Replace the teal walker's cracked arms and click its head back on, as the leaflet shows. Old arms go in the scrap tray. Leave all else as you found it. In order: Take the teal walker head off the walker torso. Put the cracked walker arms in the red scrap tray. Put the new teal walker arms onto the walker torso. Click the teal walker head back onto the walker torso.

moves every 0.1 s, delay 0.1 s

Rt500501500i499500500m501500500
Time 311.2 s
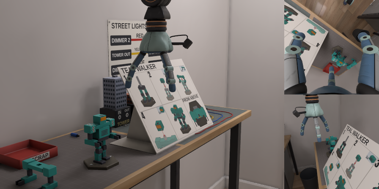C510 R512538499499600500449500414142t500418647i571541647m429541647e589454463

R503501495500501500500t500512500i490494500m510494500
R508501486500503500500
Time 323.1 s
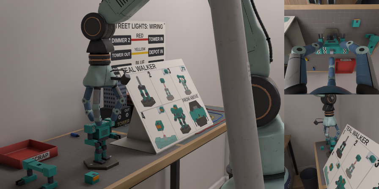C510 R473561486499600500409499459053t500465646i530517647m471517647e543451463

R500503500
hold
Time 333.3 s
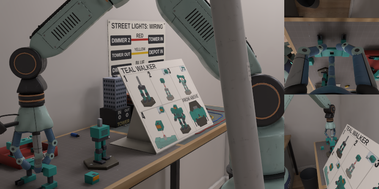C510 R436580452500600500459500591032t500477646i520510646m478513646e508469457

R500476500500491500500m508494497
R500462500500484500500
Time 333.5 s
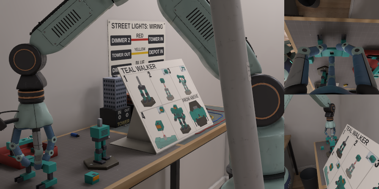C510 R436577452500600500455500589032t500477646i520510646m477513646e509468457

R500453500500477500500
R500448500500472500500
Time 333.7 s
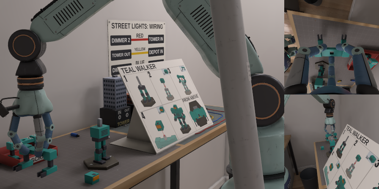C510 R437565452499600500438500579032t500477646i519511645m477513647e514464457

R501448502501471500500i494497498m509495497
R508455509501470499500
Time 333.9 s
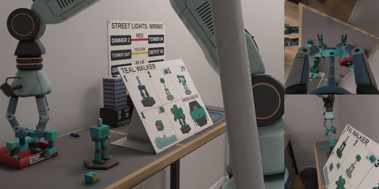C510 R437553452499600500422499563032t500477646i519510645m477513647e519461457

R517464516500469499500
R527478525500469499500t500504498i494499498
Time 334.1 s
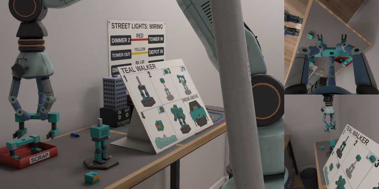C510 R439547454499600501412499548031t500477646i519509645m477513647e521460457

R535489532501470500500
R538496535501471500500
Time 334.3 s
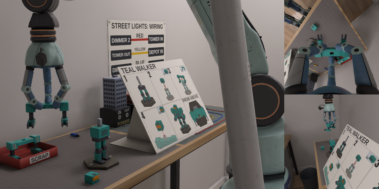C510 R446543460499600501404499527031t500478646i519509645m477513647e527456459

R539499536500471499500m509494496
R539500536500471499500i494500498
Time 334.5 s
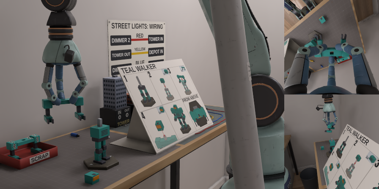C510 R454542468498600501400498505030t500478645i519509645m477513647e535453460

R538502535501473499500
R535512531501475499500
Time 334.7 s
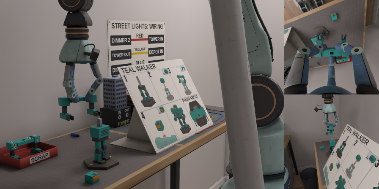C510 R465542478498600501402498479030t500478645i519509645m477513647e545450461

R529522527501478499500
R517526516501487499500
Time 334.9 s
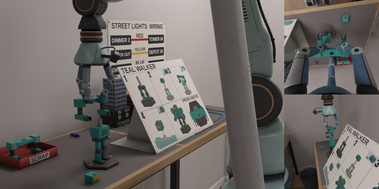C510 R470546483498600501406498465030t500478645i519509645m477513647e547450461

R508526507
R502518502
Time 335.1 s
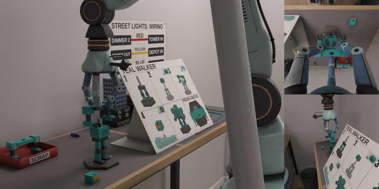C510 R473553486498600501409499458030t500478645i519509645m477513647e547450462

R500509500
R500503500
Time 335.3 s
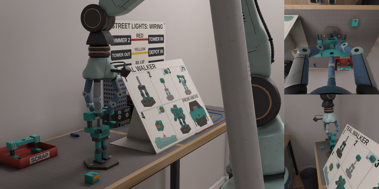C510 R473555486499600501409499458030t500478645i519509645m477513647e546450462

hold
R500500500
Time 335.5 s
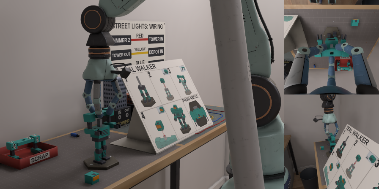C510 R473555486499600501409499459030t500478645i519509645m477513647e546450462

hold
Ri494501498
R500502500501500501500
R501504500501500502500
